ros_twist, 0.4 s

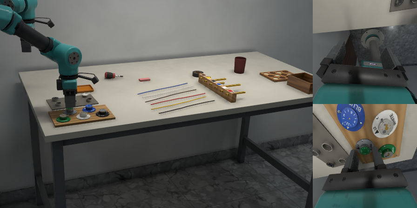R 722 23 54, 0 0 -100, 12 -99 0, 38. L 538 282 215, 0 0 -100, 0 -100 0, 94. Camera 833 -1523 674, 14 92 -38, 99 -14 4

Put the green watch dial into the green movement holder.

right_twist: {linear: {x: -0.004, y: 0.000, z: -0.032}, angular: {x: 0.00, y: 0.00, z: -0.20}}
right_gripper: {position: 0.038}
left_twist: {linear: {x: 0.000, y: 0.000, z: 0.000}, angular: {x: 0.00, y: 0.00, z: 0.00}}
left_gripper: {position: 0.094}
